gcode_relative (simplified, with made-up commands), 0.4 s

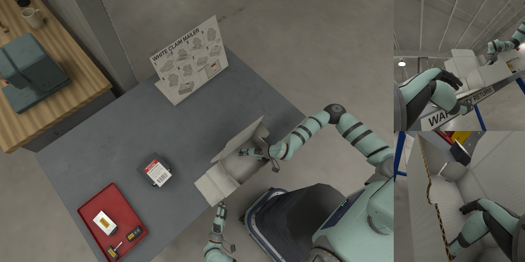R 491 31 813, 3 2 -100, 85 53 4, 81, tips 13 -11 102, 18 89 104, 4 90 105. L 396 296 813, 34 -82 -47, -56 22 -80, 42, tips 13 -12 104, 17 -67 105, 3 -67 105. Base. Camera 462 416 1887, 27 -24 -93, -65 -76 0

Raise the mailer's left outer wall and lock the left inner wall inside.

T1 G91 G1 X0.0 Y0.0 Z0.0 A0.0 B0.0 C0.0 S72.8
T2 G91 G1 X-2.1 Y23.2 Z-22.2 A2.8 B-14.5 C3.4 S42.2
